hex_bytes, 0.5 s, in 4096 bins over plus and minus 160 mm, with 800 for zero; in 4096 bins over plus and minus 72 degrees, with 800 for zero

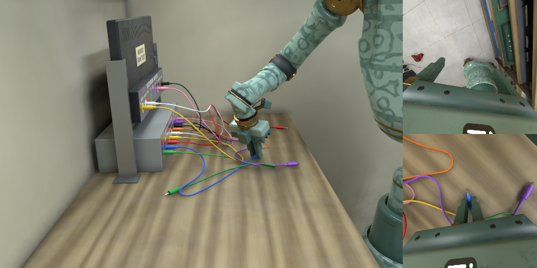R 148 435 1130, 24 92 30, 78 0 -62, 11. L 506 345 509, 0 100 0, -77 0 64, 110. Base. Camera 1230, -1 31 95, 100 5 0

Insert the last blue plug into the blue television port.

A3B838723800800800FFF800800800800800800000800800800
